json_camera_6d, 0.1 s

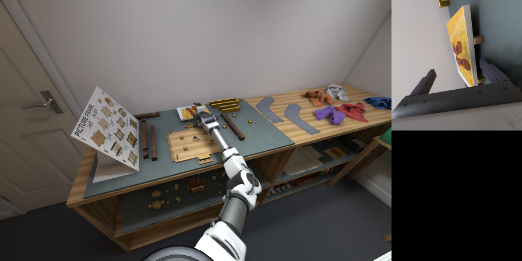R 2 -120 951, -28 -33 90, 10 92 37, 104. Base. Camera 1431, 0 -77 -64
{"arm": {"position": [0.002, -0.120, 0.951], "rotation": [0.954, -0.194, 0.230, 0.098, 0.923, 0.372], "gripper": 0.104}, "base": [0.000, 0.000, 0.000]}

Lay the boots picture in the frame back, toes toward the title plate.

{"arm": {"position": [-0.001, -0.126, 0.961], "rotation": [0.954, -0.193, 0.228, 0.098, 0.923, 0.371], "gripper": 0.104}, "base": [0.000, 0.000, 0.000]}
